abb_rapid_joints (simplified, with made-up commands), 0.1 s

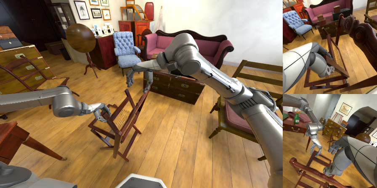R joints 71 36 -39 126 84 -70 27, 480 86 889, -11 25 -96, 26 94 22, 59, tips 12 13 134, 25 89 135, 6 89 135, -12 89 131. L joints 26 93 -39 130 -111 40 -124, 436 276 660, -10 -32 -94, -99 9 7, 19, tips 16 -36 133, 23 -75 136, 6 -68 132, -11 -66 130. Torso joints 445. Base. Head 9 41. Camera 138 15 1152, 75 11 -66, 15 -99 0
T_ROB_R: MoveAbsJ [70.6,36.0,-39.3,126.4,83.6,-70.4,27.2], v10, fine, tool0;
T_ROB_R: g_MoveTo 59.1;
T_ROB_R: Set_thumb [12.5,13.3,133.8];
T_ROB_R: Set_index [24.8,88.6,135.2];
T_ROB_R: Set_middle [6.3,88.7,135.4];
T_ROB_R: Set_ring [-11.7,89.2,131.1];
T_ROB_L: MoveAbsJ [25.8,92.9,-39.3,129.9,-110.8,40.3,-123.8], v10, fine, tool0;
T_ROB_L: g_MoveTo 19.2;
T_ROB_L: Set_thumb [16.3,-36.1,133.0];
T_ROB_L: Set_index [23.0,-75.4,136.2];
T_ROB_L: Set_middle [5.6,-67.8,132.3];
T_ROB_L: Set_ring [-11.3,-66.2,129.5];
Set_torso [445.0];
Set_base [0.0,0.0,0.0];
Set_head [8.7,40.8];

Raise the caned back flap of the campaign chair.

T_ROB_R: g_MoveTo 59.3;
T_ROB_R: Set_thumb [12.1,13.2,133.8];
T_ROB_R: Set_index [24.8,88.3,135.2];
T_ROB_R: Set_middle [6.5,89.5,135.2];
T_ROB_R: Set_ring [-11.6,89.4,131.1];
T_ROB_L: MoveAbsJ [29.2,86.4,-37.8,135.2,-115.3,48.5,-114.7], v300, fine, tool0;
T_ROB_L: g_MoveTo 4.2;
T_ROB_L: Set_thumb [19.3,-73.1,115.0];
T_ROB_L: Set_index [21.0,-41.3,123.2];
T_ROB_L: Set_middle [5.8,-68.8,133.4];
T_ROB_L: Set_ring [-11.3,-64.2,129.5];
Set_base [0.1,0.0,0.0];
